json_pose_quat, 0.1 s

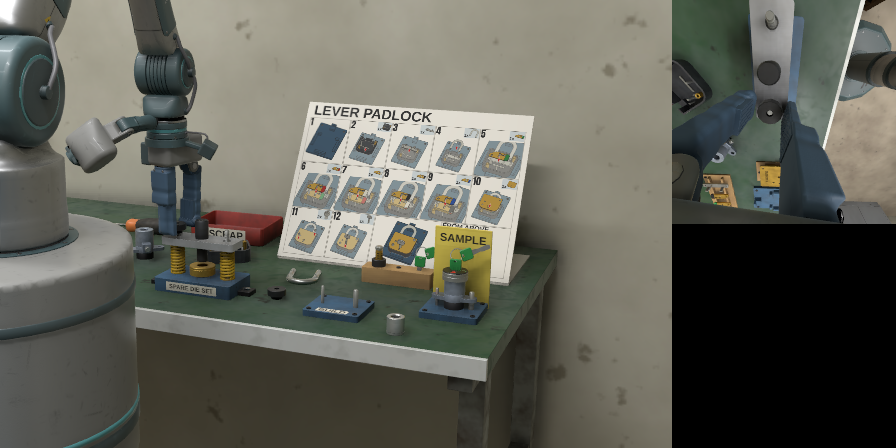R 473 131 103, 0 -1 -100, -100 4 0, 35. Base. Camera -743 -943 518, 82 51 -25, 53 -85 1
{"arm": {"position": [0.473, 0.131, 0.103], "rotation": [0.002, 0.692, -0.722, 0.003], "gripper": 0.035}, "base": [0.000, 0.000, 0.000]}

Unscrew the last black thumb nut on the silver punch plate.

{"arm": {"position": [0.477, 0.140, 0.102], "rotation": [-0.001, 0.477, -0.879, 0.000]}}
